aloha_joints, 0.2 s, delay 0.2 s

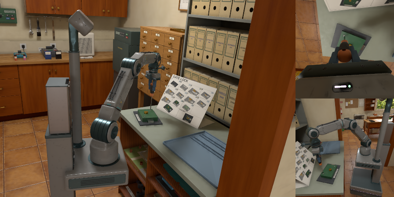R joints -53 39 0 57 0 84 27, 435 496 209, 0 0 -100, 44 -90 0, 32. Torso joints 391. Base. Camera -33 -1118 750, 25 91 -35, 97 -24 7
[-0.927, 0.684, -0.008, 0.992, 0.007, 1.463, 0.467, 0.29, 0.391, 0.000, 0.000, 0.000]

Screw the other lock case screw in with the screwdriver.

[-0.825, 0.696, 0.190, 0.979, -0.118, 1.476, -0.444, 0.20, 0.391, 0.000, 0.000, 0.000]
